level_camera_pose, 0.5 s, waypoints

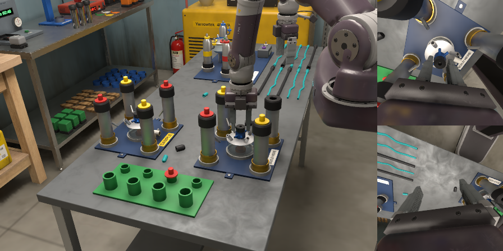R 323 450 1296, 0 100 0, 13 0 -99, 92. L 130 575 1020, 0 100 0, 99 0 -15, 35. Base. Camera 681, -3 48 87, 100 6 0
R581612574500600500513500401092 L533644505500600500599500485035 B500500500

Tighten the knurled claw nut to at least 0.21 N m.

R581613574500600500513500401092 L533644505500600500599500486026
